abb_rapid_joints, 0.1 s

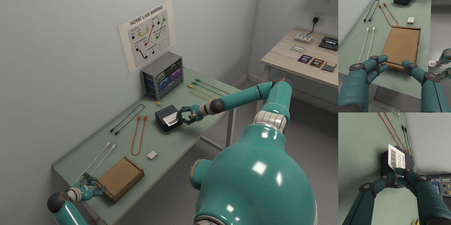R joints 6 81 -20 121 23 -26 79, 481 -361 85, 81 22 -54, 59 -26 77, 1, tips 0 -7 145, 12 9 147, -12 13 146. L joints 49 38 -9 81 81 -88 23, 563 179 128, 16 -69 -70, -98 -6 -16, 30, tips 0 24 146, 12 -23 146, -12 -22 146. Torso joints 473. Base. Camera -73 433 1077, 44 -56 -70, -84 -54 -9
T_ROB_R: MoveAbsJ [6.0,81.3,-20.0,120.8,22.9,-25.9,79.1], vmax, fine, tool0;
T_ROB_R: g_MoveTo 1.1;
T_ROB_R: Set_thumb [0.0,-6.9,145.4];
T_ROB_R: Set_index [11.5,9.2,146.6];
T_ROB_R: Set_middle [-11.5,13.4,146.1];
T_ROB_L: MoveAbsJ [49.1,38.5,-8.7,80.7,81.4,-87.6,23.4], vmax, fine, tool0;
T_ROB_L: g_MoveTo 29.7;
T_ROB_L: Set_thumb [0.0,24.3,145.6];
T_ROB_L: Set_index [11.5,-22.7,146.2];
T_ROB_L: Set_middle [-11.5,-22.4,146.5];
Set_torso [473.1];
Set_base [0.0,0.0,0.0];

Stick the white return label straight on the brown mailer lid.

T_ROB_R: MoveAbsJ [15.8,85.1,-27.2,123.4,29.0,-36.0,74.2], vmax, fine, tool0;
T_ROB_R: g_MoveTo 0.0;
T_ROB_R: Set_thumb [0.0,0.1,142.4];
T_ROB_R: Set_index [11.5,4.2,144.5];
T_ROB_R: Set_middle [-11.5,8.4,145.1];
T_ROB_L: MoveAbsJ [49.2,38.5,-8.7,80.6,81.4,-87.6,23.4], vmax, fine, tool0;
T_ROB_L: g_MoveTo 30.1;
T_ROB_L: Set_thumb [0.0,24.3,145.0];
T_ROB_L: Set_index [11.5,-23.1,146.3];
T_ROB_L: Set_middle [-11.5,-22.8,146.6];
Set_base [0.1,0.0,0.0];
